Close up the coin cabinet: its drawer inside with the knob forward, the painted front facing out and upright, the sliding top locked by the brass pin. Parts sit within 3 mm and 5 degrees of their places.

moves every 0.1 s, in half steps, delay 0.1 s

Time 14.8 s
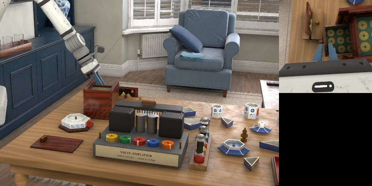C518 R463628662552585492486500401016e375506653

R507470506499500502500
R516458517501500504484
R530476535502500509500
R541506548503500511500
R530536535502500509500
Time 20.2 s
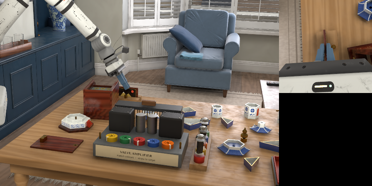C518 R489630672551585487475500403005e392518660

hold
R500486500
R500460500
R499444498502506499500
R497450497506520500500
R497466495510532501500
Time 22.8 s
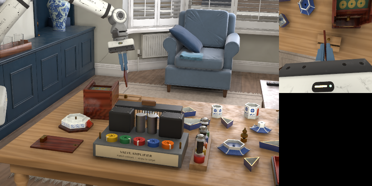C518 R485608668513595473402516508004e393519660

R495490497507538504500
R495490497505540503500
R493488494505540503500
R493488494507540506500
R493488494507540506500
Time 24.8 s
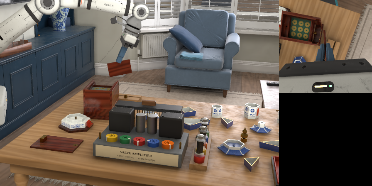C518 R478597661459591500491496599004e410534651

R481498487496532522500
R481504487497526518500
R479510486
R482512491
R489506495
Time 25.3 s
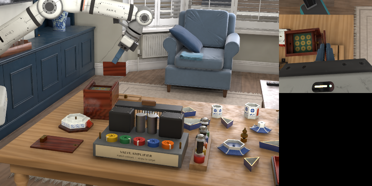C518 R474597658447585509515499599004e412537647

hold
R500500500
hold
hold
R486498492489500503500
R470498481479498507500
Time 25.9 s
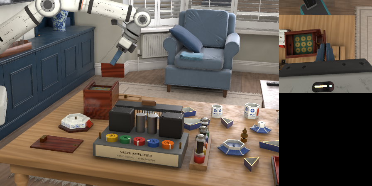C518 R472599657447585508514500599004e411536647

R462496479478498506500
R467498483480498505500
R481504495478500504500
R494512507476500504500
R502520509483500502500
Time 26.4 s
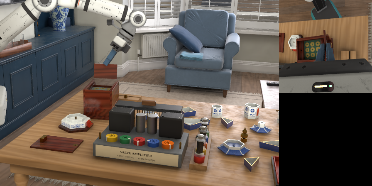C518 R465599654443582491513520597004e407531649

R501524504
R498522499
R500520500
R501512502502500501500
R501506504506500500500
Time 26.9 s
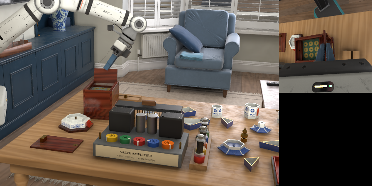C518 R465604655443581487513525596004e409533652

R499502498518500496500
R497502489528500495500
R496504484532500496500
R498506485528500497500
R499504489
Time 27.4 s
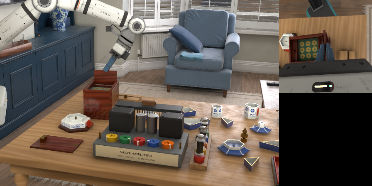C518 R465605652445583502514507599005e408532647

hold
R500500500500500500500
hold
hold
R499516498504500499500
R499534498506500500500
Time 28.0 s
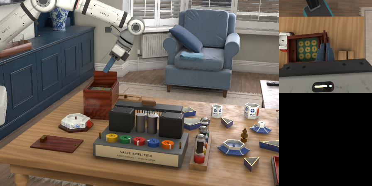C518 R465606652445584506514502599004e407531645

R499548498
R500550500
R498542499
R498532499
R500520500
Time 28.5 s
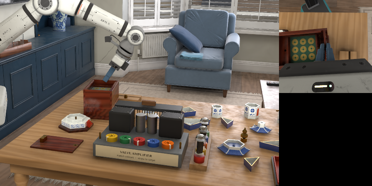C518 R465616651445583508514500599004e410534644

R500514500
R500508500
hold
hold
R500500500
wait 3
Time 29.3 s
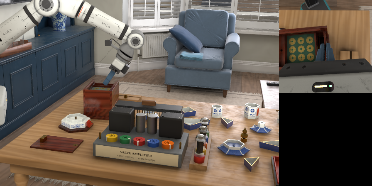C518 R465619651445583508514500599004e411535644

R500500500500500500511
hold
hold
hold
R503488497
R509462490500502500500
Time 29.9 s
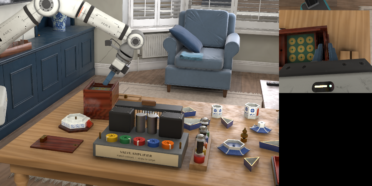C518 R465619651445583508514500599015e411535644

R505442474500508500519
R485442446501518502500
R465452422501528504500
R454466409503534505500
R450474410503538505500
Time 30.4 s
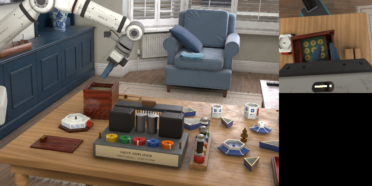C518 R463608641445583514525500597028e407530638

R450480410503538505500
R451484412502538507500
R454488417502538507500
R455490420503538505500
R457492422503538505500
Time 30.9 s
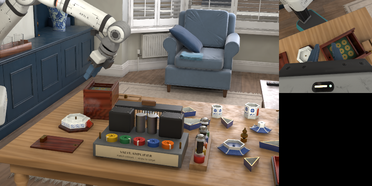C518 R451603619450579534556499583034e397523623

R457494422503538505500
R459498423503538505500
R461498423503538503500
R461500423505538503500
R461506423505538503500
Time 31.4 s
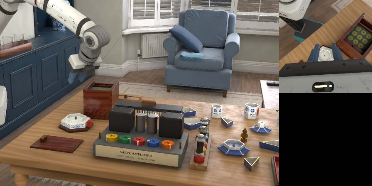C518 R441602599462576552580500560034e388520610

R461512423505538503500
R461516423505538503500
R463522424506538502500
R463530422506538502500
R463538422504538501500
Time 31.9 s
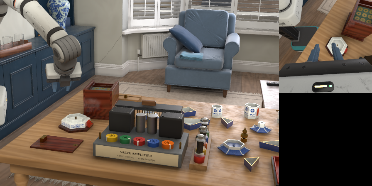C518 R432605579480572566596500529034e381522597

R465546422504538501500
R465554422506538502500
R465558422506538500500
R465562424504536499500
R466560433504532499500
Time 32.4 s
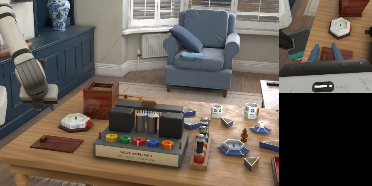C518 R423617559503569573600500496034e374529582

R475558448502524501500
R484554469502518501500
R494544492
R498532506
R502516507
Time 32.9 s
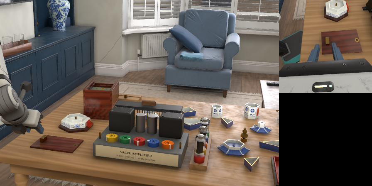C518 R417631548518566573597500476034e370537572

hold
hold
hold
hold
R508510517500502500500
R518522534502502499500
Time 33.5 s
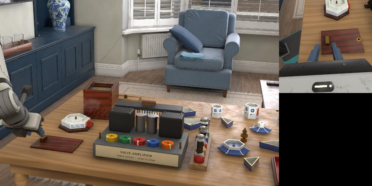C518 R417633549518567572597500476034e370538572

R520530541
R515530535
R509524527
R507518521
hold
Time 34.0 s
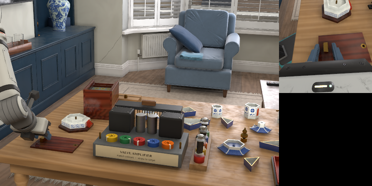C518 R421640558518566573597500475034e373538573

hold
R500500500
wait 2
R498498499500502500465
hold
R500500500500500500500
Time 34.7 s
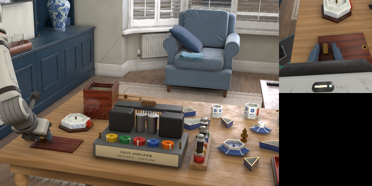C518 R421641559519566573597500475034e374538573

hold
hold
hold
R499484502498502499500
R503460505496506501500
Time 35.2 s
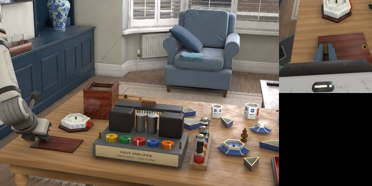C518 R421641559519566573597500475013e374538573

R507432512490514499500
R515414523484524500500
R518406532482532499500
R521408537480534499500
R523416546482534497500
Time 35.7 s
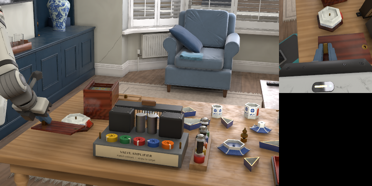C518 R424624563529573562592497460013e367522586

R528422557484534498500
R533434571486536496500
R538446583488536497500
R539460593490536497500
R542470598495536497500
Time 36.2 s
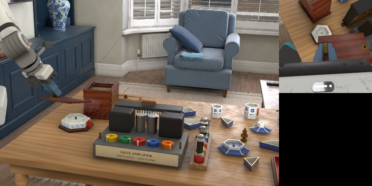C518 R431606578546579539575489435013e356504612

R541480602497534495500
R541488602501532496500
R542494605501532496500
R542496605503530497500
R542496607503528495500
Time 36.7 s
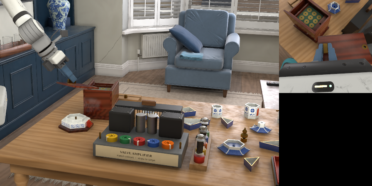C518 R441602604557579522552486416013e347497632

R542496605506528493500
R542498607506528493500
R542498607508526494500
R542496607508524494500
R542496607508524492500
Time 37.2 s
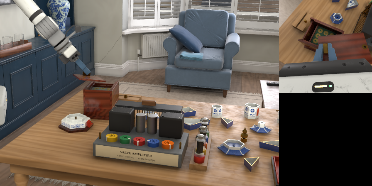C518 R452602631564576509529488405013e344496640

R542496607508524492500
R542496607508524492500
R542496607509522490500
R541498608509522490500
R542500607509520490500
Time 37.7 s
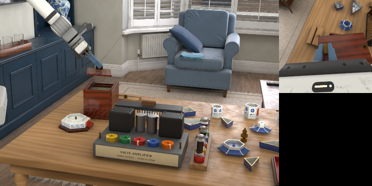C518 R462602658570572500507493400013e352498647

R540506604511520490500
R535512592508518492500
R529520576505516495500
R521524545503510497500
R511526511502506499500
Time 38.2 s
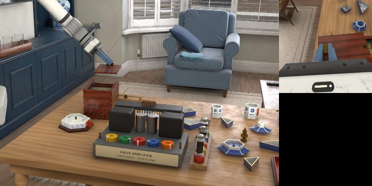C518 R471604682574567492489500401013e364502658

R502518492
R500508492
hold
hold
hold
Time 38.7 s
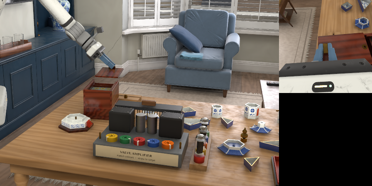C518 R472608683574567490486501401013e368504660

hold
R495506488498500508500
R491512481501500513500
R494512484501500511500
R498510493
R503508497
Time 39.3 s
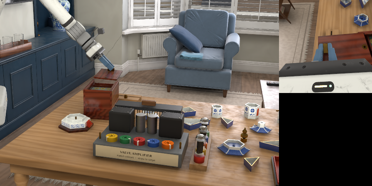C518 R471610681570571491486501401013e368504659

R505506495
R503506495501502496500
R499508496502500492500
R497512497501500490500
R494512498501500490500
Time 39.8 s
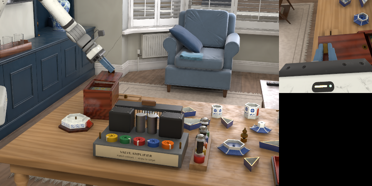C518 R472612680571570491485501401013e370505660

R496510501502500492500
R497506497
R499504489502500501500
R498502485
R497500487
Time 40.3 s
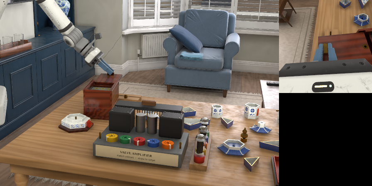C518 R471615679574567491486502401013e371505660

hold
hold
hold
R498498483498500499500
R496498462496500501500
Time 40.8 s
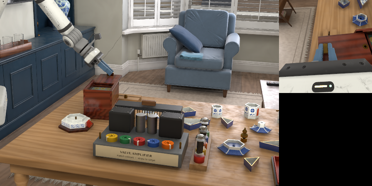C518 R471615677574567491486502401013e370505659

R492496431
R488498414
R485500403
R484500405
R486500422
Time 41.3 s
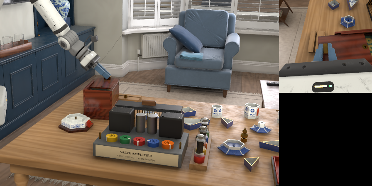C518 R468614658574567490486501401013e368503652

R488500443
R493500463
R494500476
hold
R497500497
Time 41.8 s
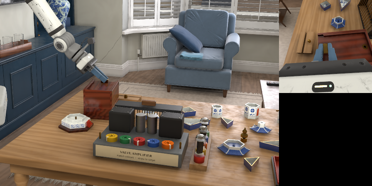C518 R467614646574566490486501401013e366502647

hold
hold
R498498499
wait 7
R500500500500500500512
hold
hold
hold
hold
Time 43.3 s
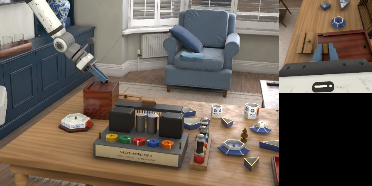C518 R467614646574566490486501401023e366502646

hold
R496494501
R486474505
R478458511500504500510
R488460522500508500500
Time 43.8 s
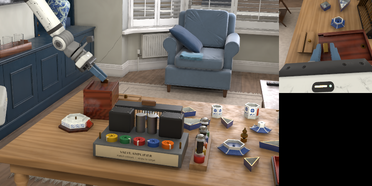C518 R465611647574566490486501401025e363501646

R504476532499512502500
R519492538499518502500
R525498544499524502500
R532506552501532502500
R534512557501536502500
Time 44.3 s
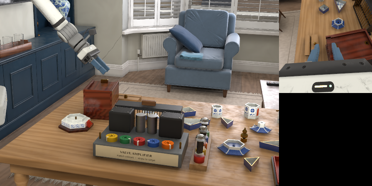C518 R468607656571567479471500404035e361500651

R534522557503538505500
R533530553503538505500
R529544547503538503500
R524558540501536502500
R522562525501530502500
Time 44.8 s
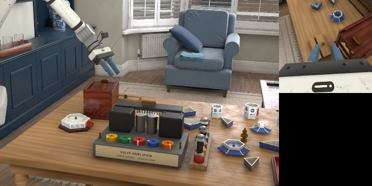C518 R475615669558570458441500419035e377509664

R522558510502522501500
R517544498500512500500
R512528495
R505512495
R501504496
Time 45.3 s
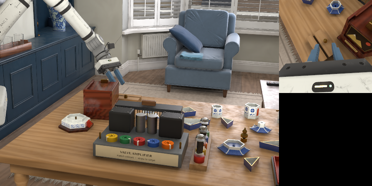C518 R480626671551571451431499428035e389519671

hold
hold
hold
R514514487
R527528476
R533536470
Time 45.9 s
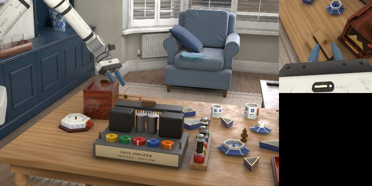C518 R481628669551571451431499428035e391520671

R530532475
R522524481
R514520487
R506510493
hold
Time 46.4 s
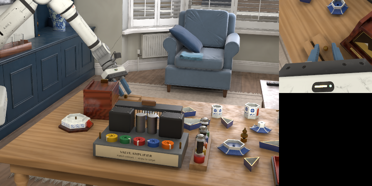C518 R487635664551571451431499428035e397526669

R501500498
hold
hold
hold
R499500502500500500465
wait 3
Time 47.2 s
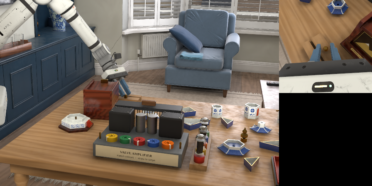C518 R488636664551571451431499428021e398526669

hold
hold
R501486498
R501462498
R495434495501502498500
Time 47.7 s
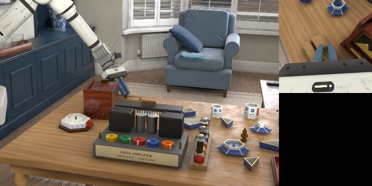C518 R488634664551571451431499428013e398526669

R488412491501508498500
R482400481500512500500
R476396475499516502500
R470398467499520502500
R464402463500522500500
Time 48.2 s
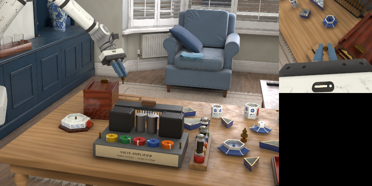C518 R484611660546571447425500434013e387516665

R456412455500524500500
R447424444500522500500
R437450433500522500500
R429482425500522500500
R429512425499522502500
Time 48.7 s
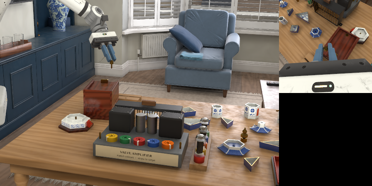C518 R471593646536571439414500450013e374506657

R434532428499520502500
R449540436499516502500
R468538444500512500500
R486530453
R497522464
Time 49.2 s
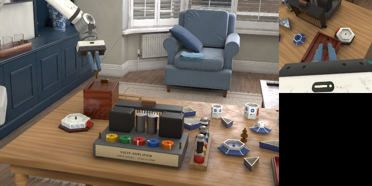C518 R458601630526571435407500462013e369503652

R502512478
hold
R501500498
R500500500
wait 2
R506500477
